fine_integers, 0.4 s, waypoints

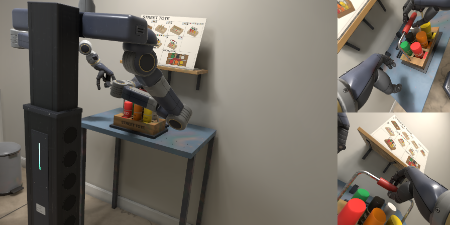R 434 -20 221, 80 1 -60, 60 0 80, 21, tips 15 27 124, 24 63 125, 5 63 125, -10 42 57, -22 42 51. L 398 191 204, -1 0 -100, -82 57 1, 57, tips 15 -11 124, 24 -83 125, 6 -83 125, -10 -40 66, -22 -39 60. Base. Camera -727 -706 460, 88 39 -25, 43 -90 11
43403,-1991,22122,16614,16735,8386,2100,1517,2716,12435,2404,6318,12512,503,6313,12510,-1036,4182,5661,-2175,4150,5128,39767,19131,20406,14567,-27746,-41,5728,1488,-1064,12410,2390,-8286,12525,616,-8297,12488,-968,-4010,6571,-2164,-3927,5982,0,0,0

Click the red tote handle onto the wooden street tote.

42067,-2152,23080,16687,16818,8266,4551,1503,1518,12430,2443,7732,12504,553,7743,12504,-1030,4130,6102,-2177,3990,5494,39792,19119,20392,14567,-27742,-35,5737,1482,-1060,12406,2458,-8254,12524,614,-8317,12491,-972,-4038,6557,-2131,-3929,5906,9,1,0
